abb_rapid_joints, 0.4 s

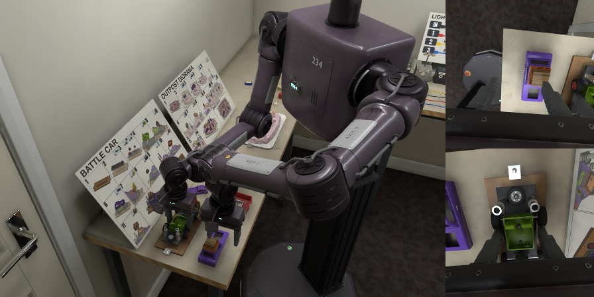R joints 12 -3 -25 82 27 -95 136, 487 -79 46, 0 0 -100, 68 -73 0, 56. L joints 83 23 -112 99 -67 -9 27, 411 71 97, -1 0 -100, 68 -73 -1, 69. Torso joints 855. Base. Camera 707 667 946, -35 -70 -62, -89 45 0
T_ROB_R: MoveAbsJ [12.2,-3.1,-25.3,82.3,27.1,-95.1,135.6], vmax, fine, tool0;
T_ROB_R: g_MoveTo 55.8;
T_ROB_L: MoveAbsJ [83.5,23.1,-111.8,98.7,-66.9,-9.2,27.5], vmax, fine, tool0;
T_ROB_L: g_MoveTo 69.5;
Set_torso [854.6];
Set_base [0.0,0.0,0.0];

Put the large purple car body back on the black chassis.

T_ROB_R: MoveAbsJ [12.3,-3.0,-25.4,82.7,27.2,-95.6,135.6], vmax, fine, tool0;
T_ROB_R: g_MoveTo 51.8;
T_ROB_L: MoveAbsJ [83.5,23.1,-111.8,98.7,-66.8,-9.2,27.5], vmax, fine, tool0;
